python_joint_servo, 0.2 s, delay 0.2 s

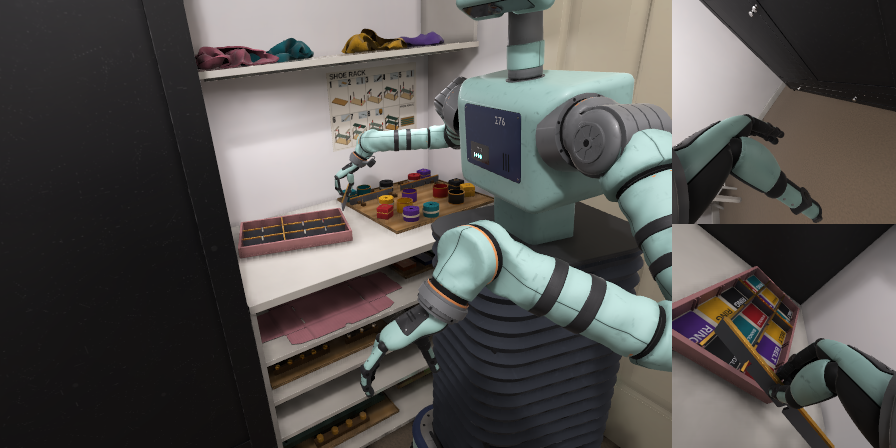R joints -35 51 37 104 83 -63 12, 252 -615 106, 0 -1 -100, 96 -28 0, 0, tips 13 33 104, 18 46 105, 3 44 106. L joints 10 55 -7 130 67 -98 68, 417 309 163, 0 0 -100, -100 0 0, 81, tips 13 10 103, 18 -89 104, 3 -90 105. Torso joints 270. Base. Camera 575 722 590, -19 -90 -40, -97 24 -9
right.servo_j([-0.605, 0.885, 0.651, 1.810, 1.440, -1.096, 0.207])
right.gripper.move(0.000)
right.move_thumb(0.013, 0.033, 0.104)
right.move_index(0.018, 0.046, 0.105)
right.move_middle(0.003, 0.044, 0.106)
left.servo_j([0.179, 0.963, -0.122, 2.265, 1.174, -1.705, 1.193])
left.gripper.move(0.081)
left.move_thumb(0.013, 0.010, 0.103)
left.move_index(0.018, -0.089, 0.104)
left.move_middle(0.003, -0.090, 0.105)
torso.move(0.270)
base.move(0.000, 0.000, 0.000)

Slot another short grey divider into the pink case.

right.servo_j([-0.349, 0.965, 0.432, 1.718, 1.441, -1.103, 0.137])
right.move_thumb(0.014, 0.043, 0.101)
right.move_index(0.017, 0.039, 0.102)
right.move_middle(0.004, 0.040, 0.104)
left.servo_j([0.181, 0.967, -0.118, 2.269, 1.182, -1.709, 1.198])
torso.move(0.269)
